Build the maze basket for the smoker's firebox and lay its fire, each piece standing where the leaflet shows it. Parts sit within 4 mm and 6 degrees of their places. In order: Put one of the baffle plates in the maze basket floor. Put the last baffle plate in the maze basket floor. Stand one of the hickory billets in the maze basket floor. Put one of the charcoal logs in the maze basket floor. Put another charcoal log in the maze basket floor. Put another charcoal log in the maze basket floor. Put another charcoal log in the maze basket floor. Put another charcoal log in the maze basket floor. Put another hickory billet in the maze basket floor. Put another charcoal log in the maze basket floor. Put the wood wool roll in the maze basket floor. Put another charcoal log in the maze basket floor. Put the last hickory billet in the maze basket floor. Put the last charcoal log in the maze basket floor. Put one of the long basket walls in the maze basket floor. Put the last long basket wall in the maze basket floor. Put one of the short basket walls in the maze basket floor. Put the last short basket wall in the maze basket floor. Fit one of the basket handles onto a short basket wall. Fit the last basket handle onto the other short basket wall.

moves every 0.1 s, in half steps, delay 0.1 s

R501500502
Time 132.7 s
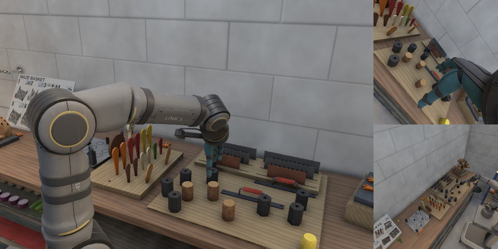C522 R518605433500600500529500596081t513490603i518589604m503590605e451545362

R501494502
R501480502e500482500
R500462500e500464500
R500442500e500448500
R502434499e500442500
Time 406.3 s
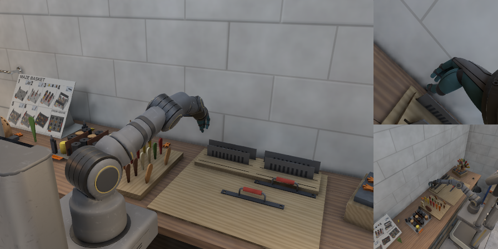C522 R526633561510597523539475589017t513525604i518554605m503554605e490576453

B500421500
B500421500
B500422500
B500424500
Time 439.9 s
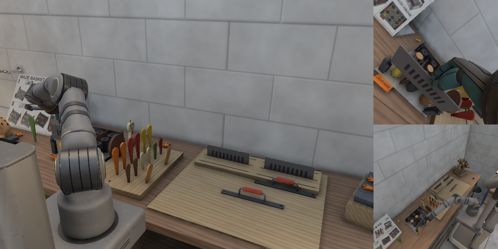C522 R376627547509599506539491592000t512535604i517546605m503545605e416563463

R508514497505500508500
hold
R507504496
hold
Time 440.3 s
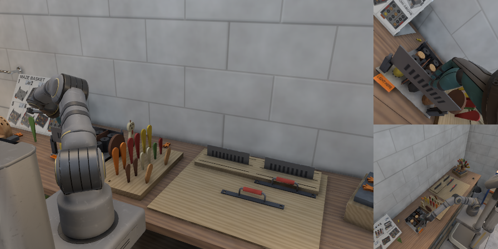C522 R376630547506600508539490591000t512535604i517546605m503545605e417562463

hold
hold
R503498498499498503500
R503500498498498504500
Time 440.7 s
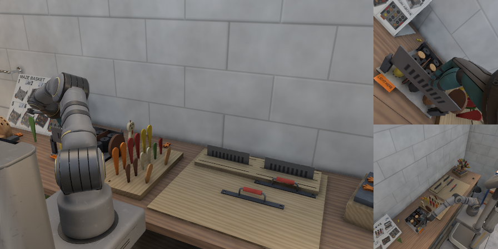C522 R376630547505600508539490591000t512535604i517546605m503545605e417562463

R504506500
R504512500
hold
hold
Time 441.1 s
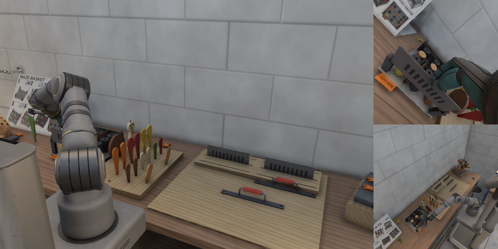C522 R376631546504600507539492592000t512535604i517546605m503545605e418562463

R502500499
hold
hold
R502510499
R502522499
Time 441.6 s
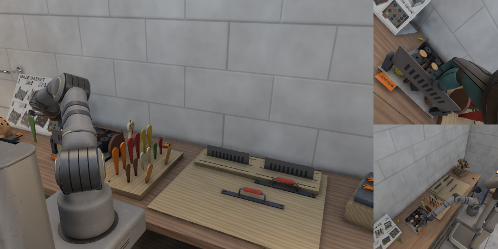C522 R376632546504600507539492592000t512535604i517546605m503545605e418562463

R502538499
R502546499
R502548499
R502546499
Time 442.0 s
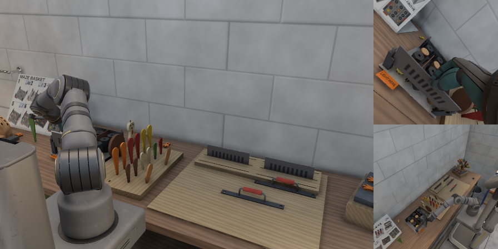C522 R376637546504600507539492592000t512535604i517546605m503545605e417564464

R502536499501500502500
R502528499t499509497i500494498m500497499e501516509
Rt500503499i500498499m500499499
Rt500499500i500501500m500501500
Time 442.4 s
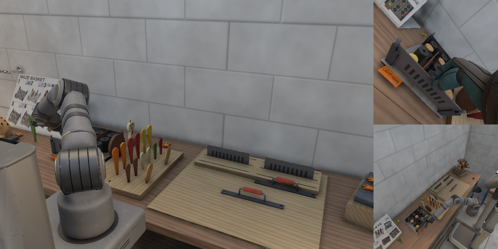C522 R376644546503600507539492592000t512534604i517546605m503546605e416567465

Rt500499500i500501500m500501500
Rt500499500i500502500m500502500
Rt500498500i500502500m500503500
Rt500495500i500505500m500505500
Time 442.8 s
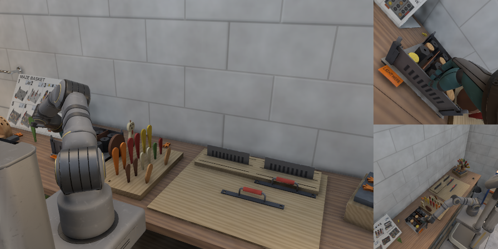C522 R376644546503600508539492592003t512532605i517548605m503547605e417567466

hold
Rt501496500i500502500
hold
hold
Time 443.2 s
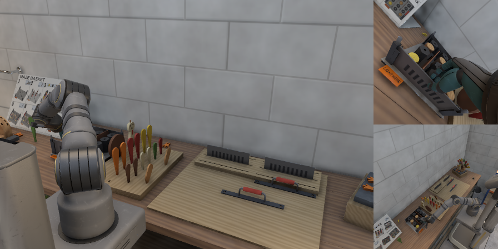C522 R376644546503600508539492592012t512528605i517552605m503552605e417567466

Rt500499500i501500500m501500500
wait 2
R504476500
R509454499t500498500i500503500m500502500
R531428500
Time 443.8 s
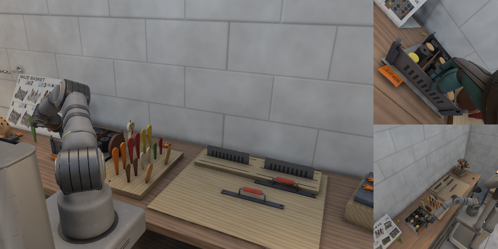C522 R376642546503600508539492592013t513526605i518552605m504552605e417566465

R557414497499502498500
R592418496498502497500
R620426495497500495500
R638438493498500494500
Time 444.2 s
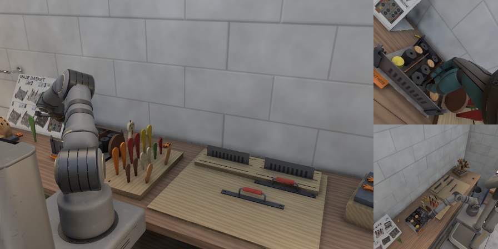C522 R387630546504600507539492592017t513525605i518554605m504554605e424556461

R646444495498500494500
R649448492498500494500
R650450494497502495500e568452454
R650450494497502495500
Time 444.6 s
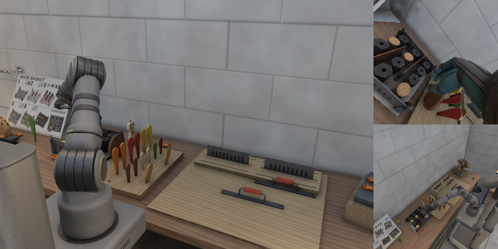C522 R406623545507600507538491592017t513525605i518555605m504554605e432549456

R652450493497502495500
R652454493497500495500
R652458493497500495500
R654466492497500495500
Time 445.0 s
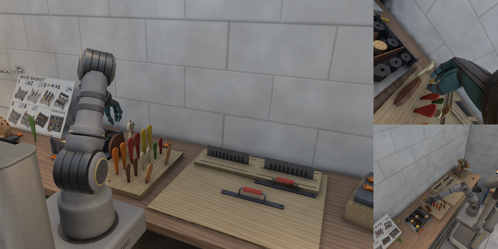C522 R429616544509599505539492592017t513525605i518555605m504554605e441542449

R655472494497500495500
R657480493498500494500
R657486493498502494500
R658496492498502494500
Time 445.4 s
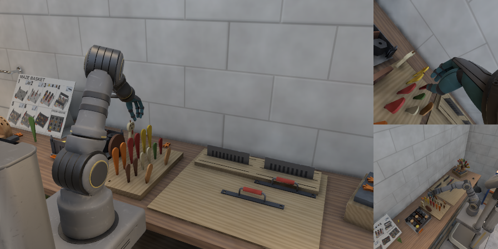C522 R452612543512599504538492592017t513525605i518555605m504554605e448540444

R658504492498502494500e555510493
R659514493497500495500
R657522493497500495500
R655530494498500494500
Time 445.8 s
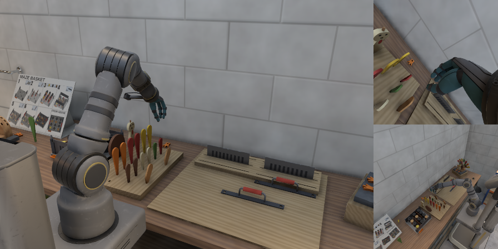C522 R479613542515599502539492592017t513525605i518555605m504554605e458542442

R652538493
R652544493498500494500
R650546494
R650548494498500494500
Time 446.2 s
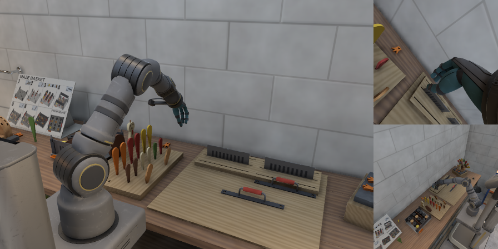C522 R499618541518598501538492592017t513525605i518555605m504554605e465546443

R649548492498502494500
R649550492498502494500
R647552492498502494500
R638556493498500494500
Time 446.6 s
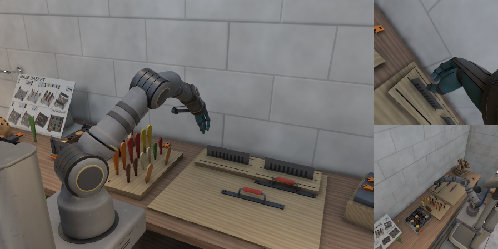C522 R524627540520598500539492592017t513525605i518555605m504554605e478559446

R626558493498500494500
R600560493
R573556496500500496500
R543542496
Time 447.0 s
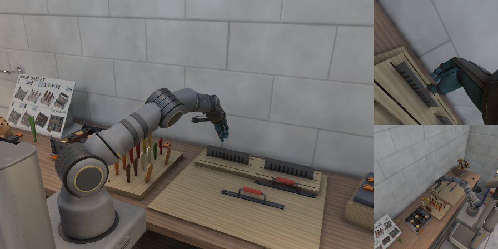C522 R541636539523597499538492592017t513525605i518555605m504554605e485572448

hold
R509510499501500497500
hold
hold
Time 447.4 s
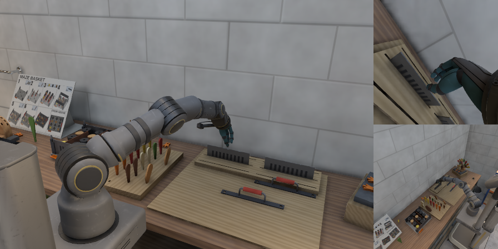C522 R544639539524597499538492592017t513525605i518555605m504554605e486575449

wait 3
R498498501
hold
hold
R497512502503500498500
R495526503508498497500t500504500i500498500m500498500
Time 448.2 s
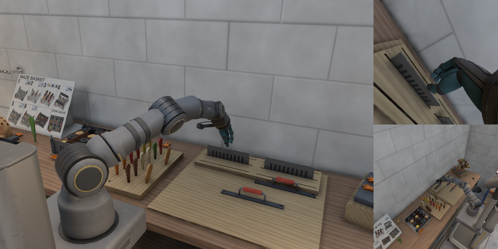C522 R544639539524597499538492592017t513525605i518555605m504554605e486575449

R495538503t500506500i500496500m500496500
R498544501i500496500m500496500
R500540500t500505500i500496500m500496500e507522500
R500532500t500505500i500495500m500496500
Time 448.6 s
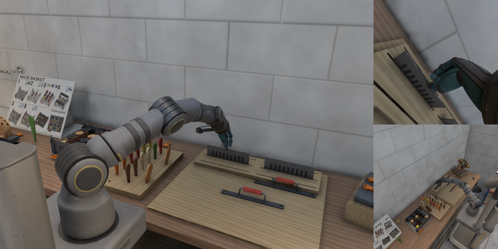C522 R543644540525597502537488592008t513530605i518551605m504550605e486577449

R502520499t500505500m500496500
Rt500505500i500495500m500495500
R500504500t500501500i500495500m500495500
Rt500504498i499498499m500500499
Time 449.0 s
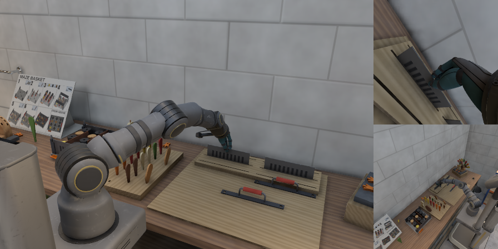C522 R543647540525597502537488592001t513533605i518547606m504547605e487578449

Rt501509497i499496498m500499499
Rt502515494i499494497m500498498
Rt502515494i499492496m500496498
Rm500495498
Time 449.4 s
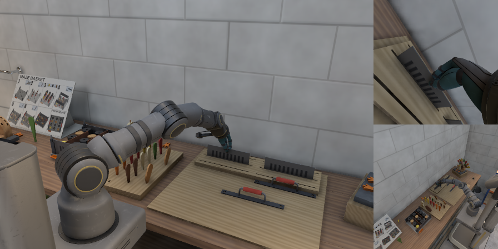C522 R543647540525597502537488592000t513535604i518546605m504546605e487579449

Ri500491496
Ri500491497
R500498500
R500494500
R500488500
R500480500
R502474499
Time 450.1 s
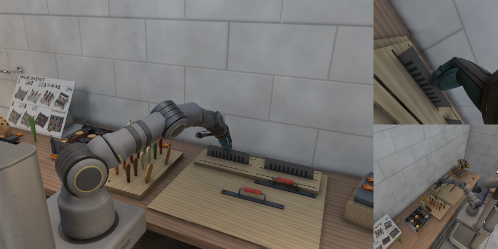C522 R543647540525597502537488592000t513535604i518546605m503546605e487578449

R502470499
R500466500t501513495m500495497
R500466500
R500470500
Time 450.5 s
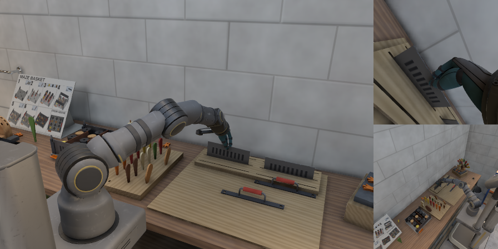C522 R543643540525597502537488592000t513535604i518546605m503546605e487576448

hold
hold
hold
hold
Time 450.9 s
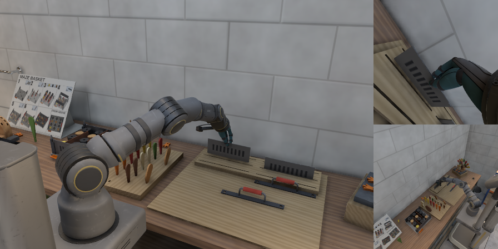C522 R543640540525597502537488592000t513535604i518546605m503546605e487575448

hold
R499486498
R499476498
R499460498
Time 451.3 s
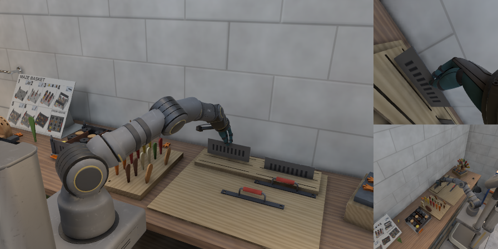C522 R543640540525597502537488592000t513535604i518546605m503546605e487575448

R500450500
R498428501
R498406501
R499380498500496500500
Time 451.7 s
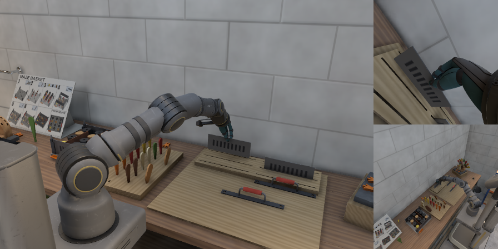C522 R543632540525597502537488592000t513535604i518546605m503546605e486571447

R497362499500492500500
R487352499499484498500
R471350502499474498500
R443360503499468498500
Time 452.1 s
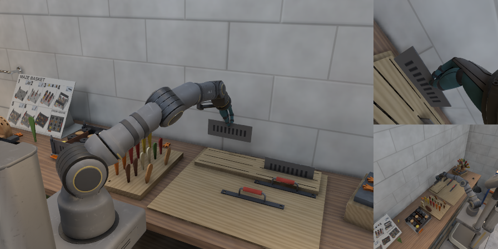C522 R543612540525597503533488594000t513535604i518546605m503546605e484566445

R419372507500464500500
R397386509500462500500t500512495i499491496
R384396512500462500500e479452475
R377404512499462498500e479456478
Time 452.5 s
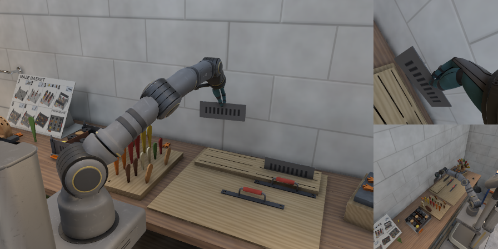C522 R531593541525597508515488598000t512535604i518546605m503546605e481559442

R374406511499462498500
R374408511499462498500
R373410512500462500500
R369416515500462500500
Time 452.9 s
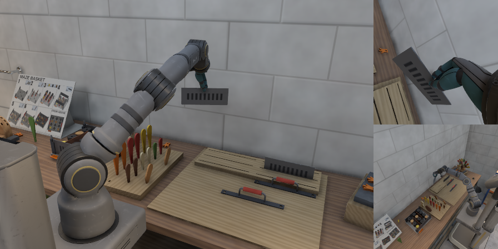C522 R512579543524596512496488599000t512535604i517545605m503546605e477553440

R365424515500462500500
R359438514499462498500
R355452514499462498500
R352472514499462498500
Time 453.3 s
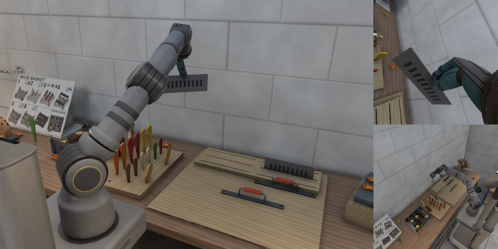C522 R492568546522596517476489596000t512535604i517545605m503546605e472549441

R349490516500462500500
R350512515500462500500e484494508
R353528515500462500500
R358548515499464498500
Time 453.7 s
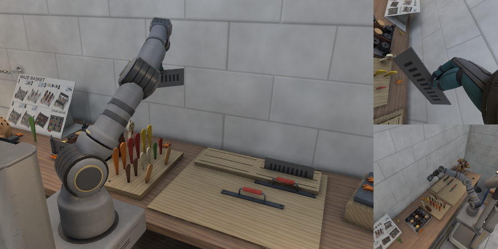C522 R469567549519596520457489590000t512535604i517545605m503546605e469548443

R364562513499464498500
R368574513500462500500
R373582512500462500500
R375586513500462500500
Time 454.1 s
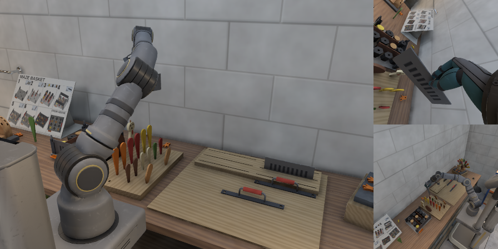C522 R450575551516596523443490582000t512534604i517545605m503546605e468548444

R377588512500462500500
R379590511499462498500
R382592511500462500500
R390602511500462500500e491554556
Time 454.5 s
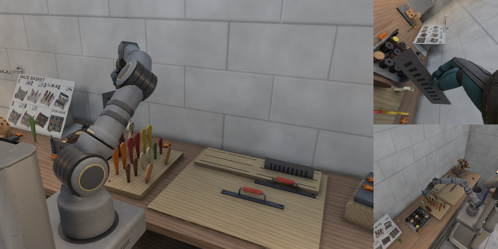C522 R429590554511596525426491567000t512534604i517545605m503546605e466554452

R405612511500462500500e493564556
R431618506499464498500e502572551
R457618504499464498500e506574543
R478606500500470500500
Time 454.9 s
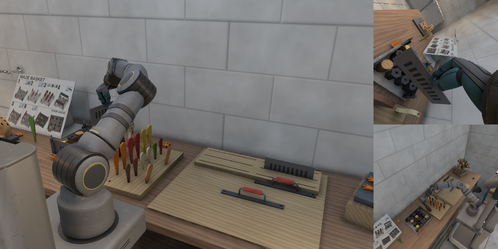C522 R414607555507596527414492551000t512534604i517545605m503546605e465564460

R492590498500476500500
R499558498500484500500
R501530497
R502510499
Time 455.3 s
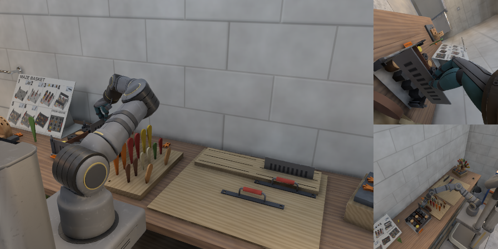C522 R412620555504596527409492541000t512534604i517545605m503546605e467570463

hold
hold
hold
hold
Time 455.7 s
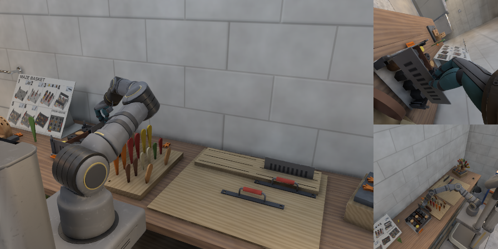C522 R412622556503596527408492539000t512534604i517545605m503546605e467571463

hold
R503496498
hold
hold
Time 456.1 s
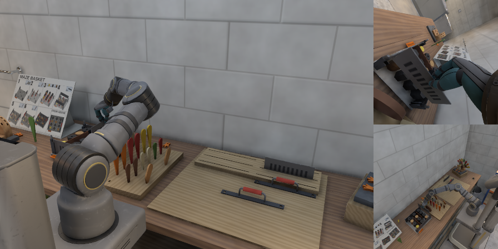C522 R412622556503596527408492539000t512534604i517545605m503546605e467571463

hold
hold
Re495488496
R501496497e485472495
Re471456492
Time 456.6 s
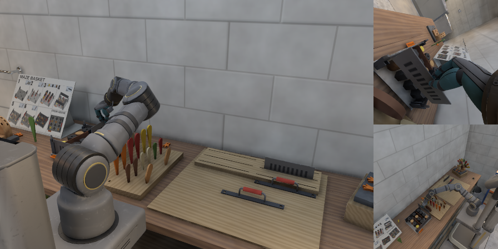C522 R413622555503596527408492539000t512534604i517545605m503546605e466570463

Re461448491
Re454448491
Re451450491
Re448456493
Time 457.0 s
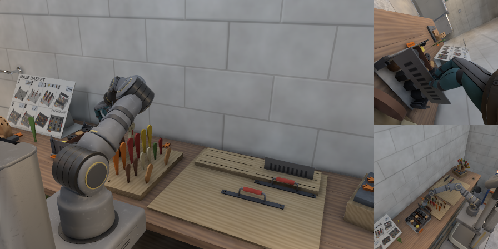C522 R412622555503596527408492539000t512534604i517545605m503546605e462564462

Re446460494
Re445464495
Re444468493
Re443474496
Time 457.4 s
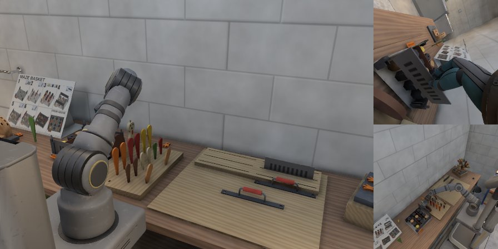C522 R413622555503596527408492539000t512534604i517545605m503546605e452557461

hold
hold
hold
hold
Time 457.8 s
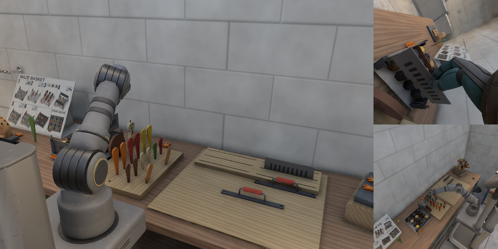C522 R413622555503596527408492539000t512534604i517545605m503546605e447555461

hold
hold
R503496493503508498500t502513495i500493497m501495497
R504498491507514496500
